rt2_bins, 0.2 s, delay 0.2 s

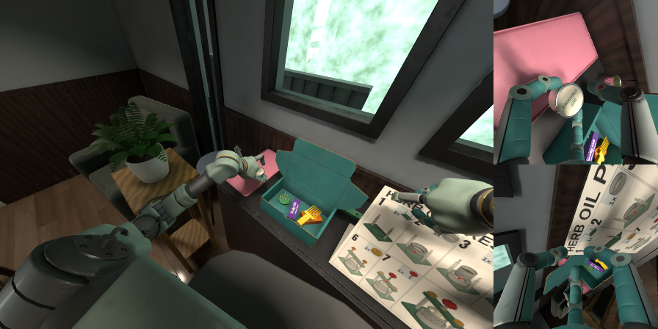R 468 -198 290, 63 9 -77, -73 40 -55, 30, tips 0 -23 147, 20 11 146, -20 11 146. L 594 229 94, 74 -20 -64, 62 -17 77, 50, tips 0 28 144, 32 -14 146, -33 -15 146. Base. Head 27 42. Camera 100 38 607, 65 34 -68, 46 -89 0

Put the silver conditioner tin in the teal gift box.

0 128 128 128 128 128 128 201 128 128 128 128 128 128 128 128 128 119 97 137 127 129 118 192 128 128 128 128 128 128 128 128 128 128 128 128 128 128
